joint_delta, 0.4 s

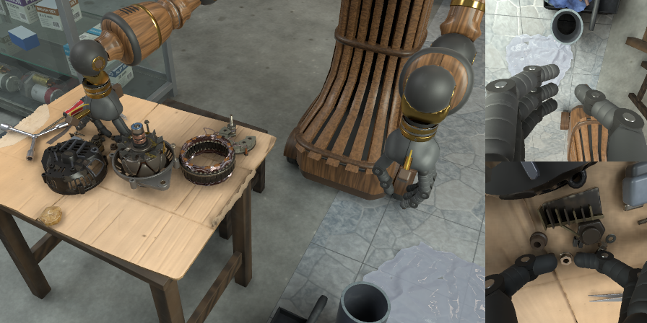R joints 44 17 41 11 -89 84, 647 -431 500, -5 -1 -100, -12 -99 2, 16, tips 0 -18 129, 23 99 132, 0 16 130, -23 102 129. L joints 26 0 88 0 -114 90, 579 237 577, 0 0 -100, 0 -100 0, 18, tips 0 19 145, 23 -17 146, 0 -17 146, -23 -17 146. Torso joints 497. Camera 1271 288 1242, -64 -37 -68, -48 88 -2

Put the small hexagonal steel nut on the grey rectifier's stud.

R501500495501502499491t500505501i500503497m500496501r500501499 L500500499500500500501t500501500i500500500m500500500r500500500
